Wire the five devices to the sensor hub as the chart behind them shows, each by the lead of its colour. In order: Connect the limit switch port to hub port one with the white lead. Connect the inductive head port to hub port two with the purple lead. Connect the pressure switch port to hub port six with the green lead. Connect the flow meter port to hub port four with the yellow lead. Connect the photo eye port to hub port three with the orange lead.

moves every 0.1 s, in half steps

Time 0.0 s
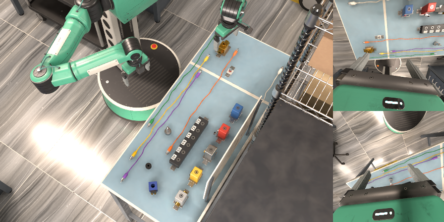C564 R457881481501600500574500567110e368840456 L555858509500600500426500433110e585815597

R499498502 L499498504
B501497502
B503489506
L500498500 B505477511
B507465516
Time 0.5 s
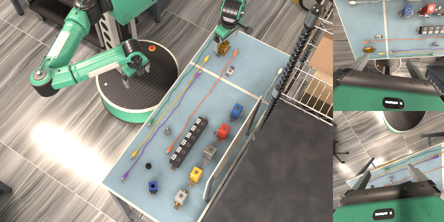C564 R457881477500600499573500569110e368840451 L554858507499600500427499431110e582815595

B510456521
R494500498 B513448525
B515442528
B515437531
B516435532
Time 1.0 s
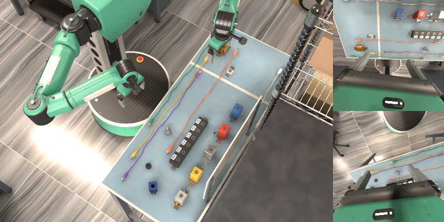C564 R452881453500600500565500576110e367840420 L546858493500600500435500424110e567815584

B516435532
B515438530
B514442528
B513448525
B511455522
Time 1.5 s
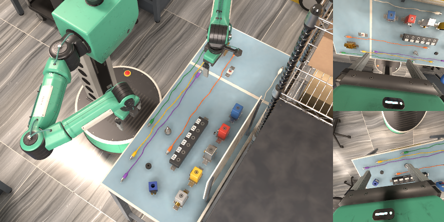C564 R451882428501600500557499582110e369840386 L540858478500600500443500418110e550815571

B508465517
B505476512
B502488506
hold
hold
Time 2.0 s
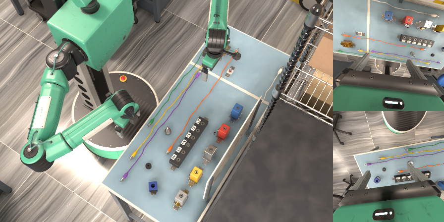C564 R451881422501600500554500584110e371840374 L538858474500600500446500416110e545815566

hold
hold
hold
hold
hold
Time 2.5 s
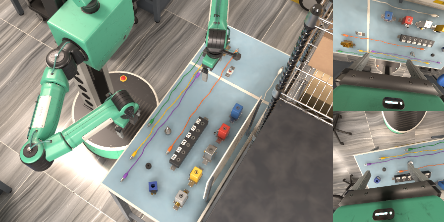C564 R451881421501600500555500584110e371840374 L538858474500600500445500416110e545815566

hold
L508504507501506503500
L518514513503512503500
L535526522506520507500
L546534530507528509500
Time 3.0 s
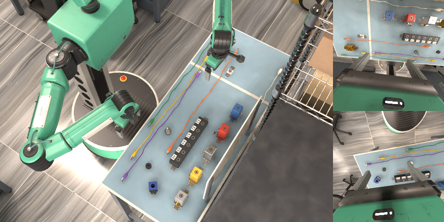C564 R451881421501600500554500584110e371840374 L544862477496600503436500423110e546818567

L555540536509532510500
L557542536511536511492
L558544534512536509500
L559544535512536507493e503518493
L561542538513536505500
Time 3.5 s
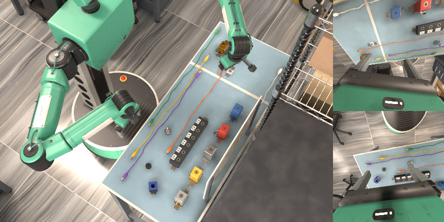C564 R451881421501600500554500584110e371840374 L560874485491598516415501447095e548825568

L561540538514536503493
L561542536516536504500
L561542536516536504492
L561542536514536503500
L561540536515536501493
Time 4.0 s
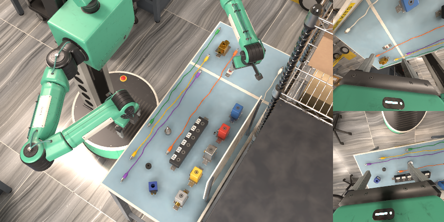C564 R451881421501600500554500584110e371840374 L577885495495595532402502478073e548831566

L563540537515536501500
L564540535516536502494e496510475
L564542535516536502500
L563540532515536501495
L564540535513534499500
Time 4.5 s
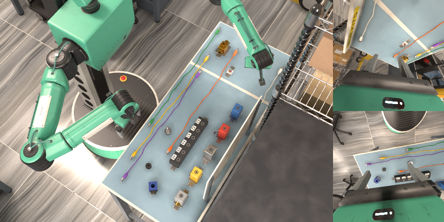C564 R451881421501600500554500584110e371840374 L594897503506589545401501511062e548835561

L566540535513536494496
L566540533512536490500
L567538532511536489495
L567538532511536489500
L567540532511536487495e501514498
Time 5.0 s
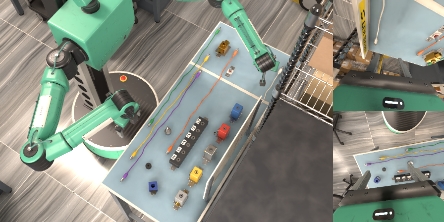C564 R451881421501600500554500584110e371840374 L612908512528582549410505543048e548840561

L567540532511536487500
L568536530511536489496
L567538532512536490500
L563538530511534489500
L553536524510530491500
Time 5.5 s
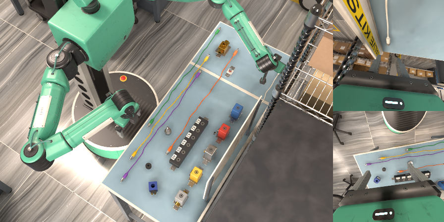C564 R451881421501600500554500584110e371840374 L630919519551573545429507570044e549845563

L540528517507524492500
L524518511504514495500
L511508506
hold
hold
L497498501
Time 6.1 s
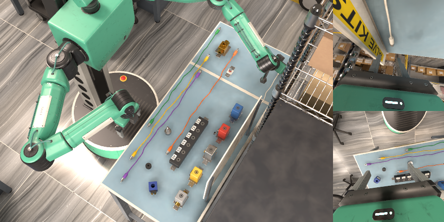C564 R451881421501600500554500584110e371840374 L635922521557571542435507576044e549848564

hold
hold
hold
L497498503
L497496503
L497496503
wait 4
R500500506503500499500
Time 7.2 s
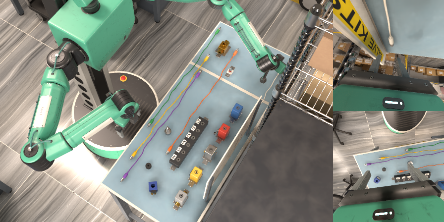C564 R451881421501600500554500584110e371840374 L635922521557571542435507576044e549848565

R501500513507502498500
R505502521511502498500e503500499
R508502529517504496500e502496501
R511502538522504493500
R512500547526506493500
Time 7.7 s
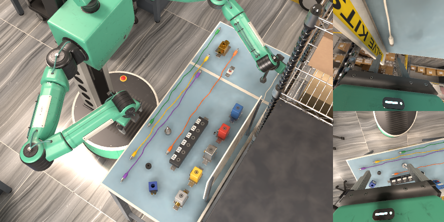C564 R453882427504599512556488582110e370840374 L635922521557571542435507576044e549847564

R516498555531508492500e500506500
R520492561535512492500e498502499 Le498504493
R523486564541516492500e497504501
R526480567546518492500e496508500
R532470568548520490500e496506500 Le498504493
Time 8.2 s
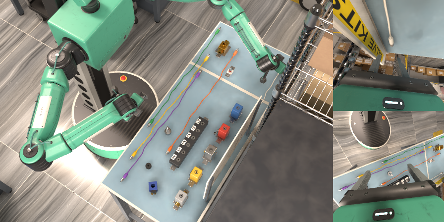C564 R458880443514589544563458565110e369842374 L635922521557571542435507576044e549847564

R537460567553524490500e496508499
R541452560556530493500e496510500
R547444552560534495500e492508499
R555436540563540496500e494506500
R562430523565544499500e494508500
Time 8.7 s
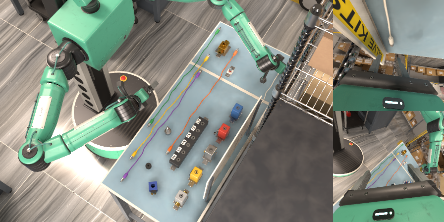C564 R470867458536555575572432516110e367843375 L635922521557571542435507576044e549847564

R567426504564548500500e493514502
R570430484565552503500e491514501
R572438461566558506500e491508501
R574450438567562508500e491508501
R572462416566564512500e493510502
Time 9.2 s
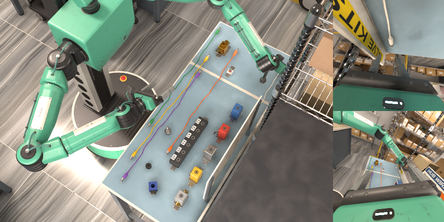C564 R489850451572512569564449443110e365845375 L635923521557571542435507576044e549848565

R565480394563566515500
R554506379561568519500
R541528368560572522500e493512502
R526544356555574525500e493506502
R504558346550576527500e490502503
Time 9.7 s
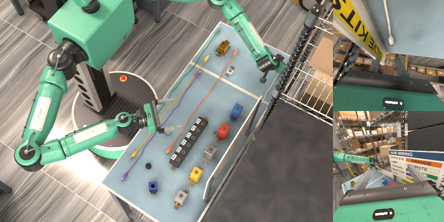C564 R503853418599503516516502401110e361847376 L635922521557571542435507576044e549847564

R484568342547578528500e490502503
R468574347547578528500e493502502
R454580355550578527500e504494500
R437584365548580525500e509494499
R422580383544578525500e509496499 L499500502500502500500
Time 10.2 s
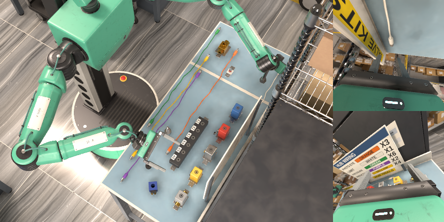C564 R494874379583534457445539426110e359847376 L635922521557571542435507576044e549847564

R409576402540576526500e505492498 L499496502
R399572422533574525500e510494497
R395564437529570526500e508492496
R393554454526566527500e510494497
R394544469522562526500e505498498
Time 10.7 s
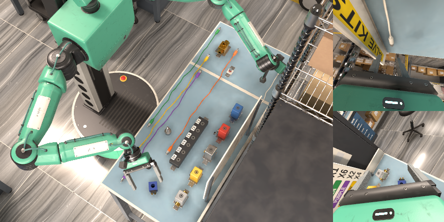C564 R469892358534566433407536489110e359845376 L635922521557571542436507576044e549847565

R397536483519556524500e510494497
R404526489514550525500
R413516497511546523500
R422510503509542521500
R431504506507536520500
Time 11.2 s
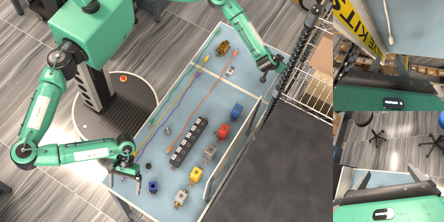C564 R444900355489577437407515535110e358844376 L635922521557571542436507576044e549847565

R441500508506530517500e508492496
R452498510505524515500
R462496509504518512500
R474496507503514510500
R483496504502508507500
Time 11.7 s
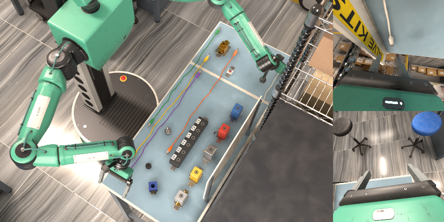C564 R433900357467577446416501554110e359843376 L635922521557571542436507576044e549847565

hold
R497498503500502500500
hold
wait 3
R499496504
hold
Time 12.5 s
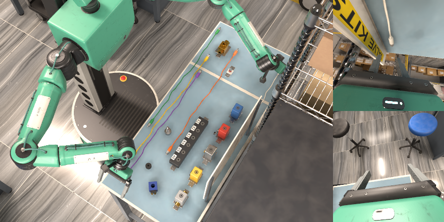C564 R432900357465577447417500555110e359844376 L635922521557571542436507576044e549847565

R499496504
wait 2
L497502501498500499492
L497506503498498499483
L497510503499498497500
L497514501497500497497
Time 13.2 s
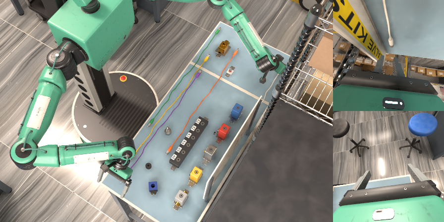C564 R432899357465577447417500555110e359843376 L635924521557571542435508576027e549848565

L497518501
L497522501496500499500
L498530499
L501536498
L501536498
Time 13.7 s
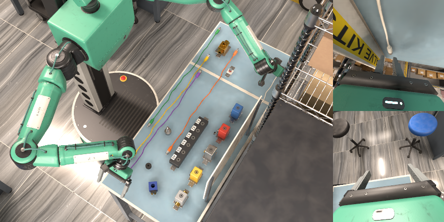C564 R432899357465577447417500555110e359843376 L635931521558571540435510575024e548853563

L501530498
L499522502
L499510502
L499504502
hold
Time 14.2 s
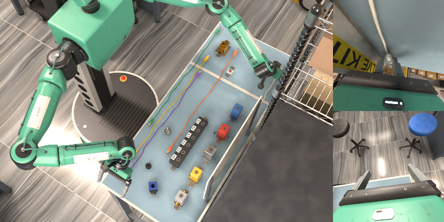C564 R432899357465577447417500555110e359843376 L635936520558571540435510575024e547857561

hold
L499498502501500498476
hold
L497498503500500500500
hold
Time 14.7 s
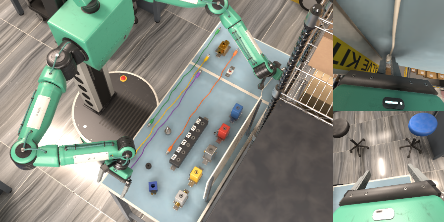C564 R432899357465577447417500555110e359843376 L635936520559570540435511576013e547857561

hold
L499498502
hold
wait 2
L497490503499498504500
L492480504497498507500
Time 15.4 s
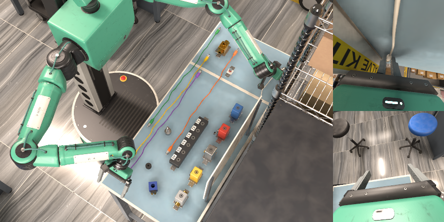C564 R432899357465577447417500555110e359843376 L635936520558571540435510575013e547856561

L490466505498496512500
L485454505496494516500e503470503
L478438502493490519500
L469428497488486521500
L462424488483482522500
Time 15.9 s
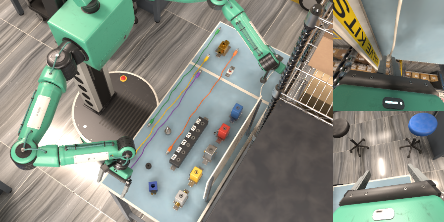C564 R432899357465577447417500555110e359843376 L630923520544581539429504570013e549847565

L458422482482480521500
L450422473478478518500
L448424468477476515500
L447424465475476514500e500464506
L446424463475476516500
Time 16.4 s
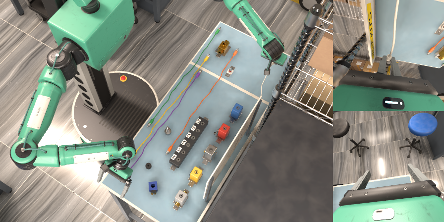C564 R432899357465577447417500555110e359844376 L617903512523593528416505554013e549837570

L448422463475474516500
L448424463475474514500
L448422463474476514500
L448422461474478514500e496472509
L449420460476478512500
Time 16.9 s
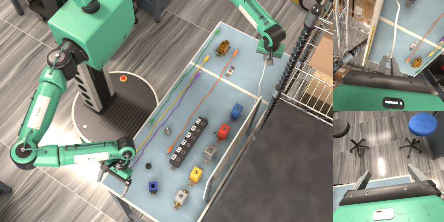C564 R432899357465577447417500555110e359844376 L604882501506599508406503533013e549830575

L450418458477480511500
L454416453478484509500
L456414452479488505500
L455412449480490503500e494470487
L456412447480492503500e493468485
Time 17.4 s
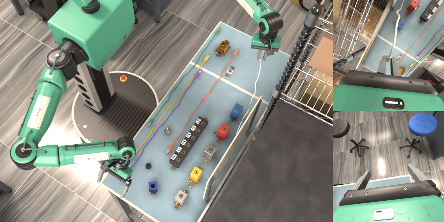C564 R432899357465577447417500555110e359844376 L591860488500599489402502519013e547822575

L456410447480492501500e493468480
L456412445480492501500e489468477
L458410446480492501500
L458410446480492501500
L458408448478492500500
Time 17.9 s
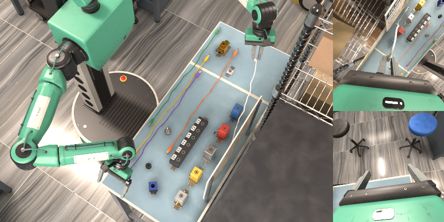C564 R432899357465577447417500555110e359844376 L580836473500596472401503511013e545813570

L458410448478492500500
L458410448480492501500e484464468
L458410448480492501500e481460465
L458408448480492501500
L459408449478492500500
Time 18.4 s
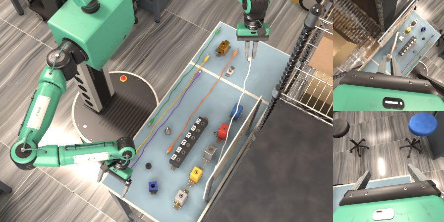C564 R431900357465577447417500555110e359844376 L569812459502589455400503503013e540804562

R499496502 L458408448480492501500
L458408448480492501500e472464460
L458410448478492500500e472462462
L459408450478492500500e468464460
L460410453480492501500e466466455
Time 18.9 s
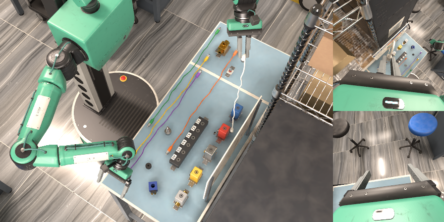C564 R431899357465577447417500555110e359844376 L558788444505580440400502495013e533794553

L464416454480492501500e466468455
L468426460483494500500e465472461
L473440471487494500500
L480458480491496501500
L487474489494498500500
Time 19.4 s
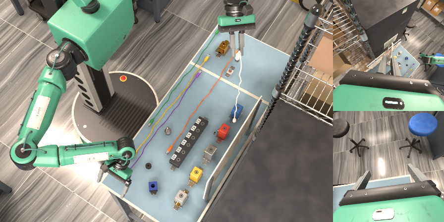C564 R431899357465577447417500555110e359844376 L550771433508572431401500489013e524787544

L496486499
hold
L499498504
hold
hold
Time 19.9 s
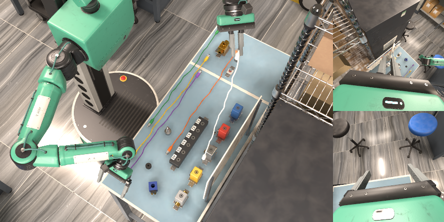C564 R431899357465577447417500555110e359844376 L550769432508571430401500489013e524786543

hold
hold
hold
hold
hold
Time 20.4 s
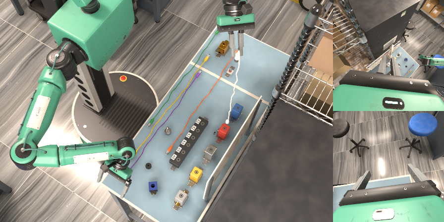C564 R431899357465577447417500555110e359844376 L550769432508571430401500489013e524786543

hold
hold
hold
hold
hold
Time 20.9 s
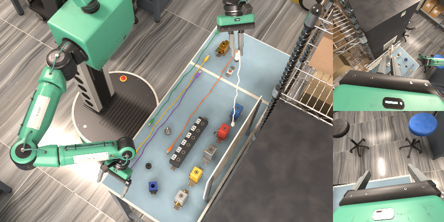C564 R431899357465577447417500555110e359844376 L550769432508571430401500489013e524786543

hold
hold
hold
hold
hold
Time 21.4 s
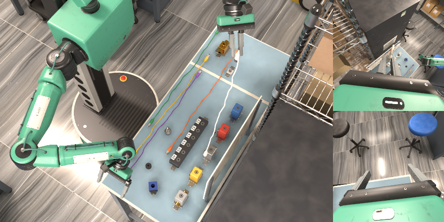C564 R431899357465577447417500555110e359844376 L550769432508571430401500489013e524786543

hold
hold
hold
hold
hold
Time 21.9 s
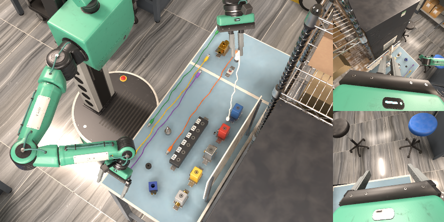C564 R431899357465577447417500555110e359844376 L550769432508571430401500489013e524786543

hold
hold
hold
hold
hold
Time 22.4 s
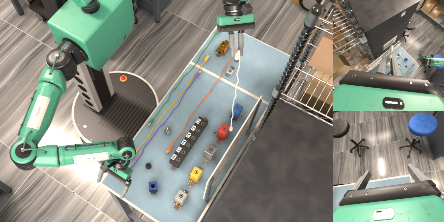C564 R431899357465577447417500555110e359844376 L550769432508571430401500489013e524786543

hold
hold
hold
hold
hold
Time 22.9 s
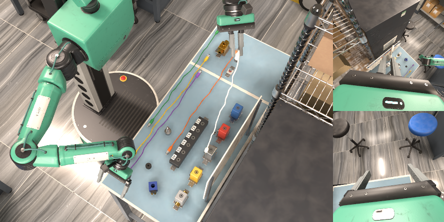C564 R431899357465577447417500555110e359844376 L550769432508571430401500489013e524786543

hold
hold
hold
hold
hold
